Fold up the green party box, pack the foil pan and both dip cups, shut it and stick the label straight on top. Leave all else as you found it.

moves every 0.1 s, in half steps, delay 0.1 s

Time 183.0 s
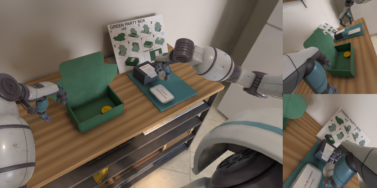C545 R544664451516598509443502582047t522522653i530588655m506590654e660644423 L428650370503600508467509406071t521488653i530396654m505396654e455638247

R437498465497450500500
R437500465499450501500
R435500467499450501500
R437500468497450500500
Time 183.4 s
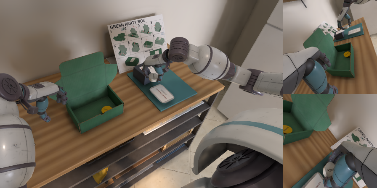C545 R530663444513598514416503555047t522522653i530588655m506590654e654642425 L428650370503600508467509406071t521488653i530396654m505396654e455638247

R437500468497448500500e467484515
R434502466499448501500e461484516
R428502466499450501500
R422502466500450500500
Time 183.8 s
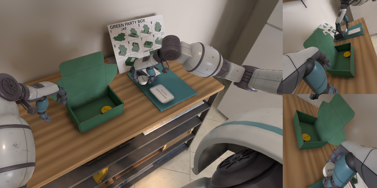C545 R516663437507598517402504519047t522522653i530588655m506590654e646639428 L428650370503600508467509406071t521488653i530396654m505396654e455638247

R418500465500450500500
R417502463500450500500
R417504463500450500500
R418502465500450500500
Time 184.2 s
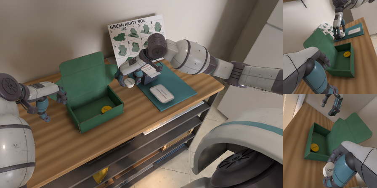C545 R498663429501598519402505482047t522522653i530588655m506590654e631637430 L428650370503600508467509406071t521488653i530396654m505396654e455638247

R420502466500452500500
R421508467499464501500
R425514469499476501500
R428516469501482501500
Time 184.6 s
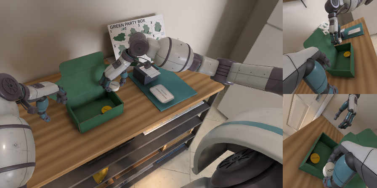C545 R480664422495598518414505450047t522522653i530588655m506590654e612634429 L428650370503600508467509406071t521488653i530396654m505396654e455638247

R431512471501484501500
R457508482
hold
hold
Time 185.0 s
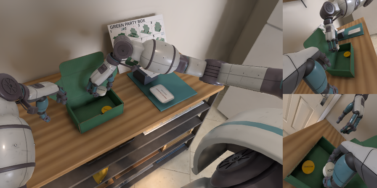C545 R466667416493598518420505440047t522522653i530588655m506590654e599633425 L428650370503600508467509406071t521488653i530396654m505396654e455638247

hold
hold
R499500499
hold
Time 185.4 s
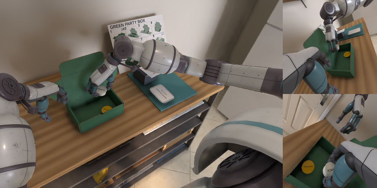C545 R467667416492598518420505441047t522522653i530588655m506590654e599633425 L428650370503600508467509406071t521488653i530396654m505396654e455638247

R497500497
R499500499
hold
hold
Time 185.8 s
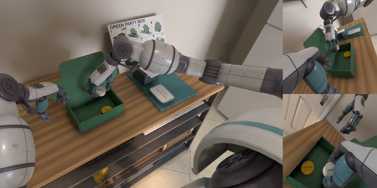C545 R466667416492598518420505441047t522522653i530588655m506590654e599633425 L428650370503600508467509406071t521488653i530396654m505396654e455638247

hold
R493532507
R488562513
R489570512501498499500
R492558509
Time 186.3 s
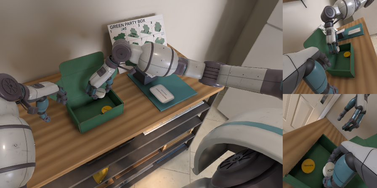C545 R465674417493598518420505441047t522522653i530588655m506590654e598635423 L428650370503600508467509406071t521488653i530396654m505396654e455638247

R496552507
R499552504
R499544501
R499534501
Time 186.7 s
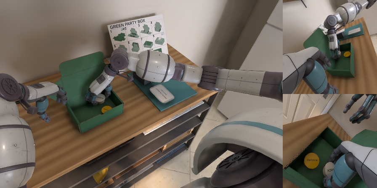C545 R464686419493598518420506440047t522522653i530588655m506590654e597639420 L428650370503600508467509406071t521488653i530396654m505396654e455638247

R499522501
R500512500
R501506499
hold
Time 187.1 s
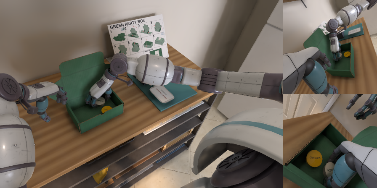C545 R463691419493598519420505440047t522522653i530588655m506590654e597640419 L428650370503600508467509406071t521488653i530396654m505396654e455638247

hold
hold
R500500500500500500500
hold
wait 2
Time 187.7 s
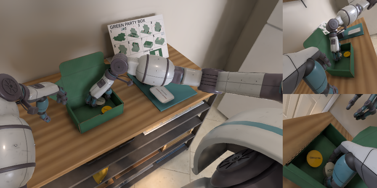C545 R464691419492598518420505440047t522522653i530588655m506590654e597641419 L428650370503600508467509406071t521488653i530396654m505396654e455638247

Rt501509499i500494499
R500502500t500504500i500497500m500499500
Rt500499500i500501500m500501500
R503504500
Rm500501500
R500504500t501500500i500502500m500501500
R499504499500500497500t500498500i500503500m500503500
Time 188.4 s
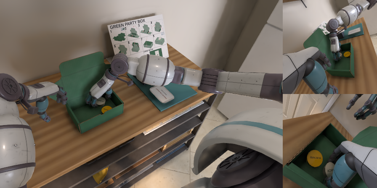C545 R464691419492598518420505440050t521520653i529589655m506591655e598641419 L428650370503600508467509406071t521488653i530396654m505396654e455638247

Rt500494500i500509500m500507500
R500502500t500491500i501516500m500509500
Rt500490500i501522500m500510500
Rt500491500i501522499m500510500
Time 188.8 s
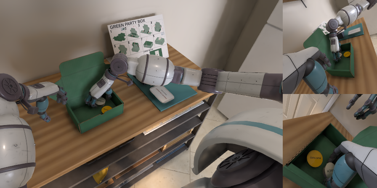C545 R464691419493598518420505440062t521515653i529595654m505598655e597641419 L428650370503600508467509406071t521488653i530396654m505396654e455638247

Rt500494500i501517499
Rt500495500i501511499
Rt500496500i500505500
Ri500501500
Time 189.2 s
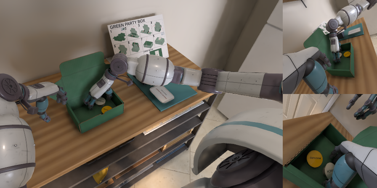C545 R464691419493598518420505440084t522508654i530617654m505608655e597641419 L428650370503600508467509406071t521488653i530396654m505396654e455638247

R500502500t500500499i500496501
R499500499501500499500t500501500i500493501
R497500497503500497500i500492501
R496500499504500496500t500501500
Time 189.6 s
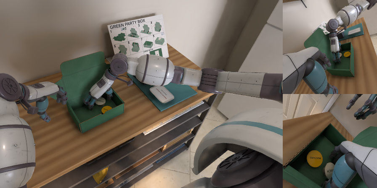C545 R464691419493598518420505440085t522507653i530615654m505608655e597641419 L428650370503600508467509406071t521488653i530396654m505396654e455638247

R496498499505500494500i500499500
R496496499507500493500t500505500i500497500m500498500
R494486497505500491500t500509500i500494500m500497499
R494472495504500493500t500499500i500496500m500501500
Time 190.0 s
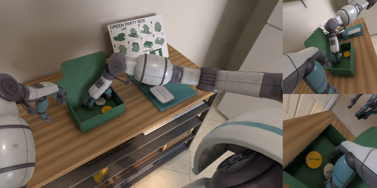C545 R463691418496598521420510441081t522509653i530611654m505608655e594639419 L428650370503600508467509406071t521488653i530396654m505396654e455638247

R494444489m500502500
R497420483501500499500i500501500
R498436487
R500476494
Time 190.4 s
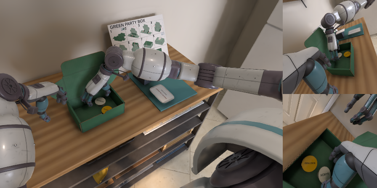C545 R462679416500597523421514441079t522509653i530607654m505608654e591634421 L428650370503600508467509406071t521488653i530396654m505396654e455638247

hold
hold
hold
hold
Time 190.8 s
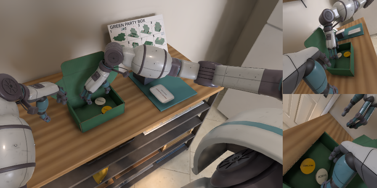C545 R462676416500597523421514441080t522508653i530608655m505608654e591633422 L428650370503600508467509406071t521488653i530396654m505396654e455638247

R503500500
R503500500
hold
hold
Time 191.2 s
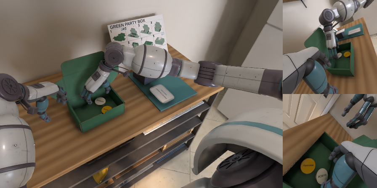C545 R462676416500597523421514441080t522508653i530608655m505608654e591633422 L428650370503600508467509406071t521488653i530396654m505396654e455638247

hold
R520462502494500503500t500497500i500503500m500502500
R546426507490500507500t500494500i500506500m500506500
R583432523492502506500t500491500i500509500m500509500
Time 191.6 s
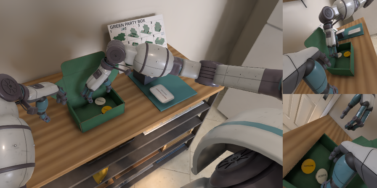C545 R465671416498598521420511441083t522507653i530610655m505609654e593633423 L428651370503600508467509406071t521488653i530396654m505396654e455638247

R614464536493502502500t500490500i500510500m500510500
R632484541493502502500t500489500i500510500m500511500e627506534
R634492538490502502500t500489499i500509500m500511500
R634498535489502500500i500504500
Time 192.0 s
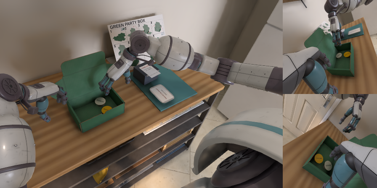C545 R489663423495598517419506441110t521493653i530623655m505623655e615633430 L428650370503600509467509406071t521488653i530396654m505396654e455638247

R636504531489502500500i500503499
R635502531489502500500
R634500532490502499500
R633502534492502500500i500501500
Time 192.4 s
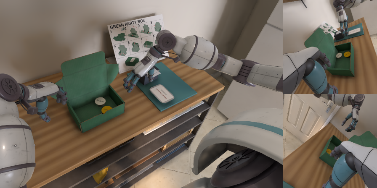C545 R518663429493599509418500442119t521488652i530628654m505628654e644634432 L428650370503600509467509406071t521488653i530396654m505396654e455638247

R628506532492502500500
R610516532492502500500
R587526529
R555546524
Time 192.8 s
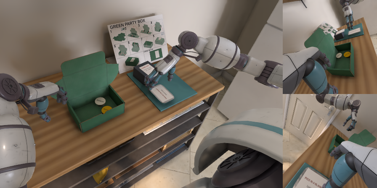C545 R543665436492600504418496444119t521488652i530628654m505628654e671631428 L428650370503600509467509406071t521488653i530396654m505396654e455638247

R527558515
R510542507
R503514503
hold
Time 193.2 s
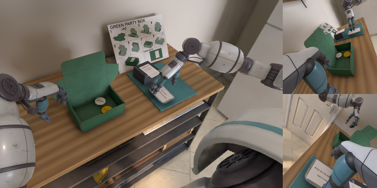C545 R549674438492600504418496444119t521488652i530628654m505628654e679632425 L428650370503600508467509406071t521488653i530396654m505396654e455638247

hold
R499542499t500504501i500496501m500498500e500508494
R497580500500502500500t500508501i500493501m500495500
R500576500
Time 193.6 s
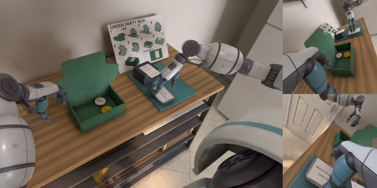C545 R549680438493600504417496444116t522490653i530626655m505627654e678632425 L428650370503600508467509406071t521488653i530396654m505396654e455638247

R500544500t500505500i500496500m500495500
R499522501500500500500t500504500i500497500m500495500
R500512497t500504500i500497500m500495500
R501506499t500504500i500497500m500495500
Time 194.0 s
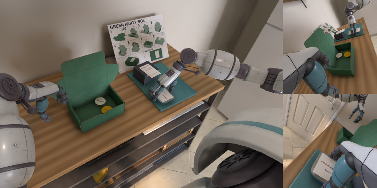C545 R548689438493600503417496444101t522498653i530619655m505620654e678636422 L428650370503600508467509406071t521488653i530396654m505396654e455638247

R500502500t500504500i500497500m500495500
Rt500504500i500497500m500495500
Rt500504500i500497500m500495500
Rt499498500i500497500m500495500
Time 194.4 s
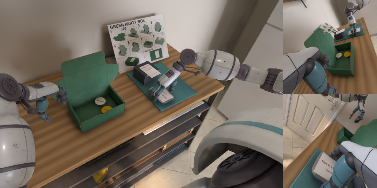C545 R549689438493600503417496444092t522503653i530615655m506614654e678637422 L428650370503600508467509406071t521488653i530396654m505396654e455638247

Rt499500500i500501500m501500500
Rt500505500i500499500m501500500
Rt500510500i500497500m500499500
Rt501508500
Rt500507500i500495500m499496500
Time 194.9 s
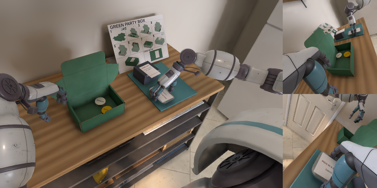C545 R548689438493600503417496444088t522506653i530614655m506613654e678637422 L428650370503600508467509406071t521488653i530396654m505396654e455638247

Rm500495500
Ri500495501m500495500
Rt500507501
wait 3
R500488500
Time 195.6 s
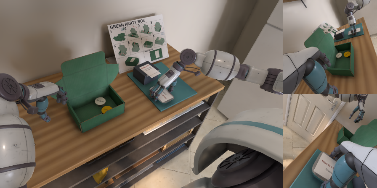C545 R548689438493600503417496444086t522506654i530612655m506611655e678637422 L428650370503600508467509406071t521488653i530396654m505396654e455638247

R500472500
R500452500
R500442500
R500458500
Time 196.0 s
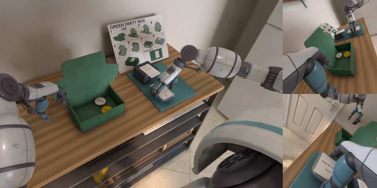C545 R548682438493600503417496444086t522506654i530612655m506611655e678635423 L428650370503600508467509406071t521488653i530396654m505396654e455638247

hold
hold
hold
hold
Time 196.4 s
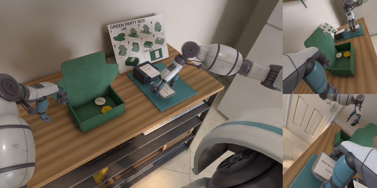C545 R548679438493600503417496444086t522506654i530612655m506611655e678633424 L428650370503600508467509406071t521488653i530396654m505396654e455638247

hold
R494466495
R481436488
R451434479500498500500
R425454469500496500500
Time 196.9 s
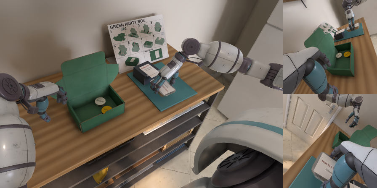C545 R547671437493600504417496444086t522506654i530612655m506611655e677632426 L428650370503600508467509406071t521488653i530396654m505396654e455638247

R408468466
R401476468500498500500
R401488468499498501500
R401496468e405510508
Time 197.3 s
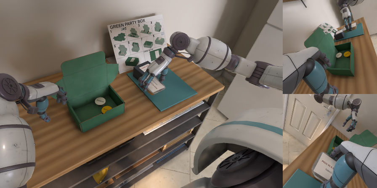C545 R528664431493600503418496443086t522506654i530612655m506611655e658634430 L428650370503600508467509406071t521488653i530396654m505396654e455638247

R400498470500498503500
R398496468
R398498468
R400500467
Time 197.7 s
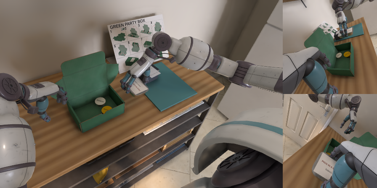C545 R506663424492600502419495441086t522506654i530612655m506611655e637636431 L428650370503600508467509406071t521488653i530396654m505396654e455638247

R403500464500500503500
R404500457
R406500454
R408502449
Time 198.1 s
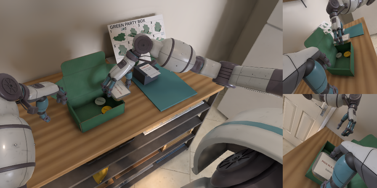C545 R484664416492600502419494441086t522506654i530612655m506611655e616637428 L428650370503600508467509406071t521488653i530396654m505396654e455638247

R412506451
R419508455
R428514457
R438516464
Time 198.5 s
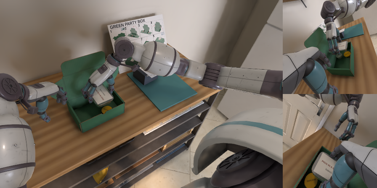C545 R465665405492600502419495441086t522506654i530612655m506611655e597636422 L428650370503600508467509406071t521488653i530396654m505396654e455638247

R462510479
hold
R501500501
hold
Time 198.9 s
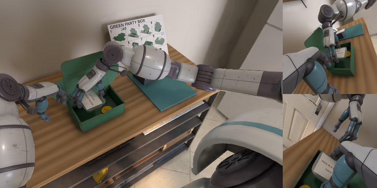C545 R456667400492600502419495441086t522506654i530612655m506611655e589636418 L428650370503600508467509406071t521488653i530396654m505396654e455638247

hold
hold
R496528502
R493558504e501514490
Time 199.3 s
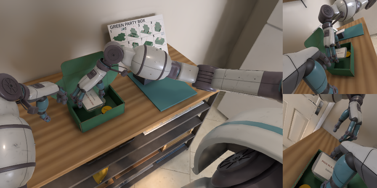C545 R456667400491600502419494441086t522506654i530612655m506611655e589636418 L428650370503600508467509406071t521488653i530396654m505396654e455638247

R494568503
R497558503
R499552501
R501550501
